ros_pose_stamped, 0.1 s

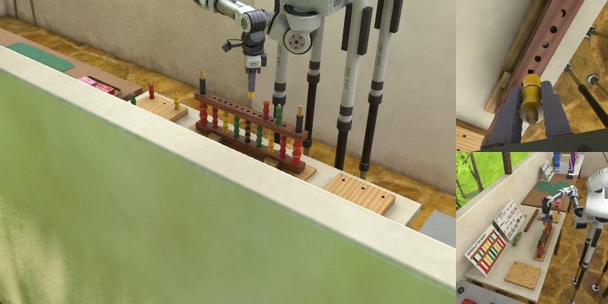R 541 10 269, 0 -1 -100, -76 -65 0, 20. Base. Camera 1873 991 1139, -64 -52 -57, -63 78 0
pose: {position: {x: 0.5413, y: 0.0101, z: 0.2693}, orientation: {x: 0.908, y: -0.420, z: 0.003, w: 0.002}}
gripper: {position: 0.0200}
base: {forward: 0.0000, left: 0.0000, turn_left: 0.000}

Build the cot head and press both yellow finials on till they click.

pose: {position: {x: 0.5380, y: 0.0207, z: 0.2559}, orientation: {x: 0.908, y: -0.420, z: 0.001, w: 0.000}}
gripper: {position: 0.0000}
